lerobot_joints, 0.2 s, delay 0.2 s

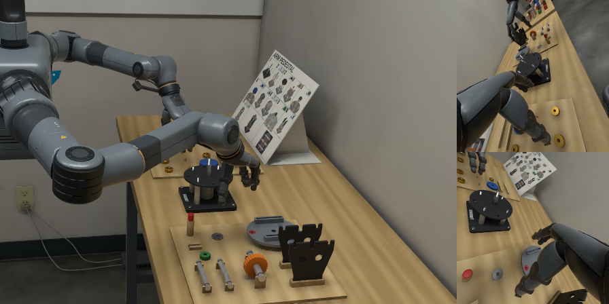R joints 32 77 -33 119 79 -54 4, 565 -233 994, 1 1 -100, 75 66 2, 96, tips 17 -13 122, 29 106 123, 6 105 125, -13 40 67. L joints 26 78 -31 130 86 -55 -13, 477 174 964, 0 0 -100, -44 90 0, 96, tips 17 13 122, 29 -106 123, 6 -107 125, -13 -41 67. Torso joints 672. Base. Camera 171 -1664 1723, 23 89 -39, 97 -22 6
{"right_j1.pos": 32.5, "right_j2.pos": 77.3, "right_j3.pos": -33.3, "right_j4.pos": 118.7, "right_j5.pos": 78.9, "right_j6.pos": -54.3, "right_j7.pos": 4.2, "right_grip.pos": 100, "right_thumb_x.pos": 16.8, "right_thumb_y.pos": -12.8, "right_thumb_z.pos": 121.8, "right_index_x.pos": 29.1, "right_index_y.pos": 106.1, "right_index_z.pos": 123.4, "right_middle_x.pos": 5.6, "right_middle_y.pos": 105.2, "right_middle_z.pos": 124.9, "right_ring_x.pos": -13.1, "right_ring_y.pos": 40.2, "right_ring_z.pos": 66.8, "left_j1.pos": 25.6, "left_j2.pos": 77.8, "left_j3.pos": -31.5, "left_j4.pos": 130.4, "left_j5.pos": 86.0, "left_j6.pos": -54.9, "left_j7.pos": -13.0, "left_grip.pos": 100, "left_thumb_x.pos": 16.7, "left_thumb_y.pos": 12.9, "left_thumb_z.pos": 121.7, "left_index_x.pos": 29.1, "left_index_y.pos": -106.1, "left_index_z.pos": 123.2, "left_middle_x.pos": 5.6, "left_middle_y.pos": -106.8, "left_middle_z.pos": 124.5, "left_ring_x.pos": -13.2, "left_ring_y.pos": -40.8, "left_ring_z.pos": 66.6, "t1.pos": 672.4, "forward.pos": 0.0, "left.pos": 0.0, "turn_left.pos": 0.0}

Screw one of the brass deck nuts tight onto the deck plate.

{"right_j1.pos": 33.2, "right_j2.pos": 77.3, "right_j3.pos": -33.3, "right_j4.pos": 118.6, "right_j5.pos": 79.4, "right_j6.pos": -55.3, "right_j7.pos": 4.2, "right_grip.pos": 90, "right_thumb_x.pos": 16.8, "right_thumb_y.pos": 1.0, "right_thumb_z.pos": 123.7, "right_index_x.pos": 28.1, "right_index_y.pos": 98.6, "right_index_z.pos": 125.2, "right_middle_x.pos": 5.6, "right_middle_y.pos": 99.0, "right_middle_z.pos": 124.6, "right_ring_x.pos": -13.1, "right_ring_y.pos": 40.2, "right_ring_z.pos": 67.5, "left_j1.pos": 25.8, "left_j2.pos": 77.2, "left_j3.pos": -31.7, "left_j4.pos": 129.8, "left_j5.pos": 87.2, "left_j6.pos": -55.4, "left_j7.pos": -15.7, "left_grip.pos": 88, "left_thumb_x.pos": 16.7, "left_thumb_y.pos": -1.1, "left_thumb_z.pos": 123.7, "left_index_x.pos": 28.1, "left_index_y.pos": -93.1, "left_index_z.pos": 125.2, "left_middle_x.pos": 5.6, "left_middle_y.pos": -98.8, "left_middle_z.pos": 124.5, "left_ring_x.pos": -13.1, "left_ring_y.pos": -41.0, "left_ring_z.pos": 66.7, "t1.pos": 672.4, "forward.pos": 0.0, "left.pos": 0.0, "turn_left.pos": 0.0}
